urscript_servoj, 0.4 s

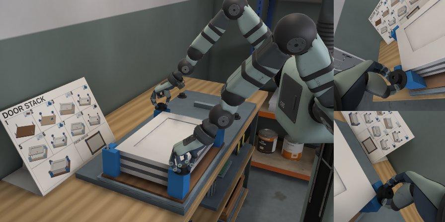R joints 143 5 -18 114 -6 9 4, 524 -328 152, 0 0 -100, 96 -29 0, 24, tips 4 20 103, 20 53 105, 6 61 105, -8 36 47. L joints 144 10 24 125 26 15 4, 486 146 152, 0 0 -100, -100 2 0, 22, tips 16 -21 104, 17 -59 105, 5 -51 104, -8 -36 47. Torso joints 703. Base. Camera 614 996 716, -8 -91 -41, -100 7 3
servoj([2.4873, 0.0801, -0.3062, 1.9931, -0.0983, 0.1559, 0.0680]) # right
rq_move(179) # right
set_thumb([0.004, 0.020, 0.103]) # right
set_index([0.020, 0.053, 0.105]) # right
set_middle([0.006, 0.061, 0.105]) # right
set_ring([-0.008, 0.036, 0.047]) # right
servoj([2.5082, 0.1720, 0.4113, 2.1823, 0.4491, 0.2693, 0.0647]) # left
rq_move(186) # left
set_thumb([0.016, -0.021, 0.104]) # left
set_index([0.017, -0.059, 0.105]) # left
set_middle([0.005, -0.051, 0.104]) # left
set_ring([-0.008, -0.036, 0.047]) # left
set_torso([0.703])
set_base([0.000, 0.000, 0.0000])

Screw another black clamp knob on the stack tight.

servoj([2.4709, 0.3090, -0.4401, 1.8247, -0.5561, -0.1304, -0.7235]) # right
rq_move(167) # right
set_thumb([0.003, 0.018, 0.103]) # right
set_index([0.020, 0.056, 0.105]) # right
set_middle([0.006, 0.064, 0.105]) # right
servoj([2.4569, -0.0961, 0.5662, 2.0337, 0.8633, -0.0775, 0.8932]) # left
rq_move(172) # left
set_thumb([0.017, -0.018, 0.104]) # left
set_index([0.017, -0.063, 0.105]) # left
set_middle([0.005, -0.054, 0.104]) # left
set_ring([-0.009, -0.036, 0.047]) # left
set_base([0.000, 0.000, -0.0009])
